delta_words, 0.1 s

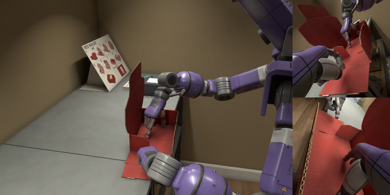R 38 572 1041, -1 100 0, -60 -1 -80, 73, tips 15 -14 122, 15 104 124, 6 43 75, -10 40 66. L 10 564 762, -12 90 41, 25 43 -87, 0, tips 33 -78 94, 29 -110 121, 5 -40 64, -10 -37 59. Base. Camera 1385, 0 37 93, 100 0 0

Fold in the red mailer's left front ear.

R right 1 down 8 away 1 tipaway 0 close 15t500506501i501488503m500500500r500500500 L right 41 up 1 near 30 ccw 1t500500500i499500500m500500500r500500500 B500500500
